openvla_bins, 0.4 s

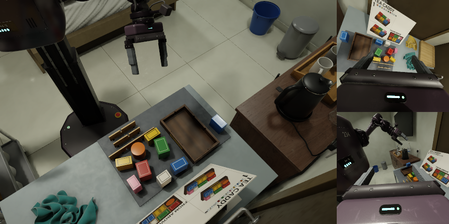R -520 -85 653, 92 -28 26, 36 87 -35, 110. L -54 -138 697, 14 94 31, -67 32 -67, 110. Base. Camera 1015, 2 -49 -87

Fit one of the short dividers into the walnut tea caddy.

128 128 128 128 128 128 255 123 135 141 130 138 138 99 128 128 128
